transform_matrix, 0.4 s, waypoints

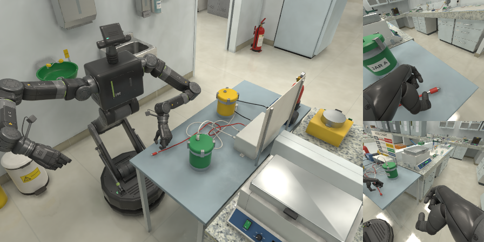R 399 -472 310, -18 49 -85, 94 34 0, 15, tips 18 26 107, 17 68 108, 6 44 75, -10 40 66, -21 39 59. L 386 0 52, -6 -42 -91, -99 15 0, 15, tips 17 -26 107, 17 -68 107, 7 -43 75, -10 -40 66, -21 -39 59. Base. Camera 1262 -587 1126, -58 50 -64, 66 75 0
right matrix: -0.289 0.940 -0.183 0.399 0.800 0.341 0.494 -0.472 0.527 -0.003 -0.850 0.310; gripper: 0.015; thumb: 0.018 0.026 0.107; index: 0.017 0.068 0.108; middle: 0.006 0.044 0.075; ring: -0.010 0.040 0.066; little: -0.021 0.039 0.059
left matrix: -0.136 -0.989 -0.062 0.386 -0.897 0.150 -0.416 0.000 0.421 -0.001 -0.907 0.052; gripper: 0.015; thumb: 0.017 -0.026 0.107; index: 0.017 -0.068 0.107; middle: 0.007 -0.043 0.075; ring: -0.010 -0.040 0.066; little: -0.021 -0.039 0.059
base: 0.000 0.000 0.000

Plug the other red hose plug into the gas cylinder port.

right matrix: -0.289 0.940 -0.182 0.399 0.800 0.341 0.494 -0.472 0.526 -0.002 -0.850 0.310; thumb: 0.017 0.026 0.107
left matrix: -0.152 -0.986 -0.067 0.382 -0.893 0.166 -0.418 -0.024 0.423 -0.004 -0.906 -0.002; thumb: 0.017 -0.027 0.107; index: 0.017 -0.067 0.108; ring: -0.010 -0.041 0.066
